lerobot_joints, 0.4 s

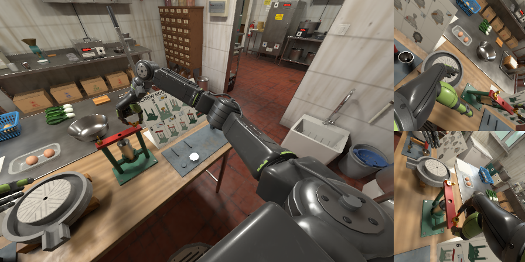R joints 81 18 -59 60 87 -77 -30, 608 -48 250, -1 1 -100, 39 92 0, 23, tips 15 20 124, 15 72 125, 6 45 63, -10 42 56, -22 42 51. L joints 20 55 1 129 59 -83 118, 470 259 269, 44 -77 -46, -57 -64 51, 96, tips 15 12 123, 21 -106 124, 4 -106 125, -13 -107 122, -28 -104 102. Torso joints 440. Base. Camera 94 -42 607, 62 -39 -68, -53 -85 0
{"right_j1.pos": 81.5, "right_j2.pos": 18.2, "right_j3.pos": -59.2, "right_j4.pos": 60.4, "right_j5.pos": 87.3, "right_j6.pos": -77.4, "right_j7.pos": -29.7, "right_grip.pos": 24, "right_thumb_x.pos": 15.0, "right_thumb_y.pos": 19.7, "right_thumb_z.pos": 124.2, "right_index_x.pos": 15.3, "right_index_y.pos": 71.6, "right_index_z.pos": 125.2, "right_middle_x.pos": 6.4, "right_middle_y.pos": 44.6, "right_middle_z.pos": 63.0, "right_ring_x.pos": -9.9, "right_ring_y.pos": 42.4, "right_ring_z.pos": 55.9, "right_little_x.pos": -21.9, "right_little_y.pos": 41.5, "right_little_z.pos": 50.9, "left_j1.pos": 20.4, "left_j2.pos": 54.9, "left_j3.pos": 0.8, "left_j4.pos": 129.5, "left_j5.pos": 59.5, "left_j6.pos": -83.4, "left_j7.pos": 118.0, "left_grip.pos": 100, "left_thumb_x.pos": 15.1, "left_thumb_y.pos": 12.0, "left_thumb_z.pos": 123.1, "left_index_x.pos": 21.1, "left_index_y.pos": -105.7, "left_index_z.pos": 124.2, "left_middle_x.pos": 4.0, "left_middle_y.pos": -106.2, "left_middle_z.pos": 125.3, "left_ring_x.pos": -12.6, "left_ring_y.pos": -106.9, "left_ring_z.pos": 121.5, "left_little_x.pos": -28.1, "left_little_y.pos": -104.4, "left_little_z.pos": 102.2, "t1.pos": 439.8, "forward.pos": 0.0, "left.pos": 0.0, "turn_left.pos": 0.0}

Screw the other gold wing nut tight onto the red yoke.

{"right_j1.pos": 80.5, "right_j2.pos": 18.5, "right_j3.pos": -59.2, "right_j4.pos": 60.7, "right_j5.pos": 86.9, "right_j6.pos": -76.8, "right_j7.pos": -30.0, "right_grip.pos": 8, "right_thumb_x.pos": 16.3, "right_thumb_y.pos": 39.1, "right_thumb_z.pos": 119.4, "right_index_x.pos": 17.1, "right_index_y.pos": 51.6, "right_index_z.pos": 120.0, "right_middle_x.pos": 6.4, "right_middle_y.pos": 44.6, "right_middle_z.pos": 62.9, "right_ring_x.pos": -10.0, "right_ring_y.pos": 42.6, "right_ring_z.pos": 55.7, "right_little_x.pos": -21.5, "right_little_y.pos": 41.5, "right_little_z.pos": 50.8, "left_j1.pos": 20.4, "left_j2.pos": 54.9, "left_j3.pos": 0.7, "left_j4.pos": 129.4, "left_j5.pos": 59.5, "left_j6.pos": -83.4, "left_j7.pos": 118.0, "left_grip.pos": 100, "left_thumb_x.pos": 15.0, "left_thumb_y.pos": 12.0, "left_thumb_z.pos": 123.1, "left_index_x.pos": 21.1, "left_index_y.pos": -105.6, "left_index_z.pos": 124.2, "left_middle_x.pos": 3.9, "left_middle_y.pos": -106.2, "left_middle_z.pos": 125.3, "left_ring_x.pos": -12.6, "left_ring_y.pos": -106.9, "left_ring_z.pos": 121.5, "left_little_x.pos": -28.2, "left_little_y.pos": -104.4, "left_little_z.pos": 102.2, "t1.pos": 439.8, "forward.pos": 0.0, "left.pos": 0.0, "turn_left.pos": 0.0}
